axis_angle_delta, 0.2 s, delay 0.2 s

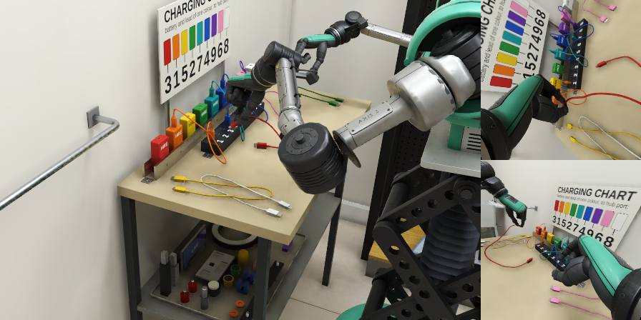R 455 -299 163, 6 63 -78, 78 45 42, 14, tips 15 26 125, 15 67 125, 7 44 74, -9 40 66, -22 39 59. L 502 44 146, 26 23 -94, -67 74 -1, 1, tips 15 -35 125, 16 -58 126, 6 -45 62, -10 -44 56, -22 -42 51. Base. Camera 17 1188 744, 33 -80 -50, -91 -40 4

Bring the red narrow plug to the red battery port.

right position: 0.0 0.0 0.0; gripper: 1.4; thumb: 0.0 0.1 0.0; index: -0.1 0.1 0.1; middle: 0.0 0.0 -0.1; ring: 0.0 0.0 0.0; little: 0.0 0.0 -0.1
left position: 3.9 2.1 1.0; rotation: -0.51 0.51 0.69 17.4; gripper: 0.0; thumb: 0.1 -1.2 -0.4; index: 0.2 1.4 -0.5; middle: 0.0 0.0 0.0; ring: 0.0 0.0 0.0; little: 0.1 0.1 0.0
base: 0.0 0.0 0.0
